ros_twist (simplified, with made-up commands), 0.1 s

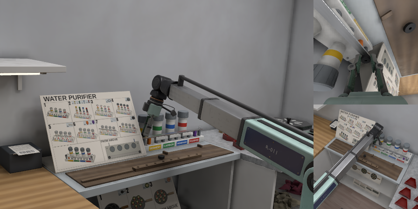R 915 -49 91, 13 24 -96, -87 49 0, 27. Base. Camera -327 943 495, 75 -64 -17, -64 -77 6

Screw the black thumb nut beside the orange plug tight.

twist: {linear: {x: 0.002, y: -0.005, z: 0.000}, angular: {x: 0.00, y: 0.00, z: -0.07}}
gripper: {position: 0.037}
cmd_vel: {linear: {x: 0.000, y: 0.000}, angular: {z: 0.00}}
